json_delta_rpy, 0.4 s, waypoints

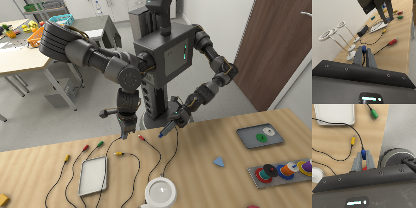R 271 -530 74, -11 -31 -95, -95 32 0, 13. L 397 -404 77, -1 -99 -10, -67 8 -74, 12. Camera 650 -630 630, -53 43 -73, 70 71 -9

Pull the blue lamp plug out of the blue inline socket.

{"right": {"position": {"x": -13.1, "y": -15.2, "z": -43.8}, "rotation": {"roll": -0.2, "pitch": 0.5, "yaw": -0.3}, "grip": 0.00}, "left": {"position": {"x": 1.2, "y": -0.7, "z": -0.1}, "rotation": {"roll": 0.4, "pitch": 0.4, "yaw": 0.2}, "grip": 0.00}}
